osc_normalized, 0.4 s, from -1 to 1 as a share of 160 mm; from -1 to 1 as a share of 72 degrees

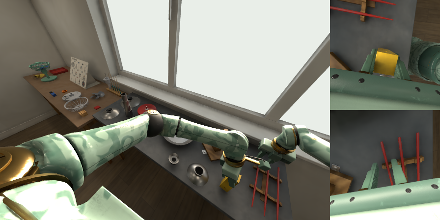R 601 -277 842, 3 0 -100, -20 -98 -1, 30. L 415 -138 874, -9 -34 -94, -97 25 0, 35. Base. Camera 137 40 1395, 67 36 -65, 47 -88 0

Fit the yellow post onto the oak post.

[0.000, 0.000, 0.000, 0.000, 0.000, 0.000, 0.46, 0.020, -0.010, 0.150, 0.001, 0.000, 0.020, 0.54, 0.000, 0.000, 0.000]
